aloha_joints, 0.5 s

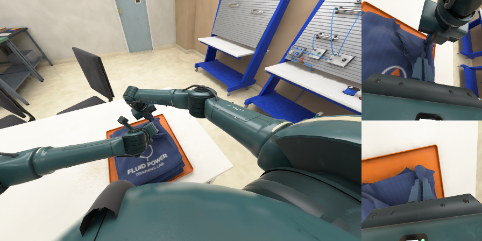R joints 74 3 -88 47 -121 84 45, 611 -89 91, 18 -26 -95, 0 -96 27, 7. L joints 73 16 -101 107 -161 73 115, 491 -45 143, 73 -23 -65, 1 -94 34, 4. Torso joints 402. Base. Camera 102 -34 580, 62 -30 -72, -43 -90 0
[1.279, 0.284, -1.762, 1.860, -2.809, 1.280, 2.015, 0.03, 1.297, 0.056, -1.537, 0.818, -2.107, 1.462, 0.794, 0.06, 0.402, 0.000, 0.000, 0.000]

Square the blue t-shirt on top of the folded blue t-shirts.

[1.279, 0.284, -1.762, 1.861, -2.809, 1.279, 2.016, 0.01, 1.281, -0.006, -1.577, 0.736, -2.142, 1.457, 0.792, 0.07, 0.402, 0.000, 0.000, 0.000]
